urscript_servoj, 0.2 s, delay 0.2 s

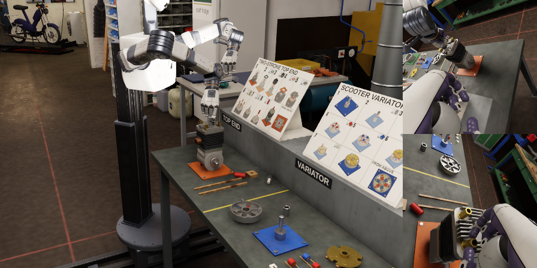R joints 114 33 -127 114 80 -92 148, 494 -230 215, -2 0 -100, 32 -95 -1, 7, tips 17 32 105, 18 63 108, 6 45 63, -10 42 56, -22 42 51. L joints 120 63 -112 125 124 -55 -34, 397 152 321, -1 0 -100, -7 100 0, 15, tips 17 -26 106, 17 -68 107, 7 -43 74, -10 -40 66, -22 -40 59. Torso joints 803. Base. Camera 1136 -1717 787, -40 84 -36, 91 42 -1
servoj([1.9922, 0.5801, -2.2196, 1.9975, 1.3934, -1.6073, 2.5771]) # right
rq_move(237) # right
set_thumb([0.017, 0.032, 0.105]) # right
set_index([0.018, 0.063, 0.108]) # right
set_middle([0.006, 0.045, 0.063]) # right
set_ring([-0.010, 0.042, 0.056]) # right
set_little([-0.022, 0.042, 0.051]) # right
servoj([2.0899, 1.1049, -1.9581, 2.1755, 2.1565, -0.9537, -0.5992]) # left
rq_move(216) # left
set_thumb([0.017, -0.026, 0.106]) # left
set_index([0.017, -0.068, 0.107]) # left
set_middle([0.007, -0.043, 0.074]) # left
set_ring([-0.010, -0.040, 0.066]) # left
set_little([-0.022, -0.040, 0.059]) # left
set_torso([0.803])
set_base([0.000, 0.000, 0.0000])

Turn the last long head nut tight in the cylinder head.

servoj([1.9605, 0.9672, -2.1792, 2.2369, 0.8845, -1.2020, 1.6698]) # right
rq_move(226) # right
set_thumb([0.017, 0.028, 0.107]) # right
set_index([0.018, 0.066, 0.108]) # right
set_middle([0.006, 0.043, 0.073]) # right
set_ring([-0.010, 0.041, 0.062]) # right
set_little([-0.021, 0.039, 0.058]) # right
servoj([2.0885, 1.1027, -1.9598, 2.1755, 2.1535, -0.9513, -0.5979]) # left
set_middle([0.006, -0.043, 0.074]) # left
set_little([-0.021, -0.040, 0.059]) # left
set_torso([0.804])
set_base([0.000, 0.000, -0.0001])
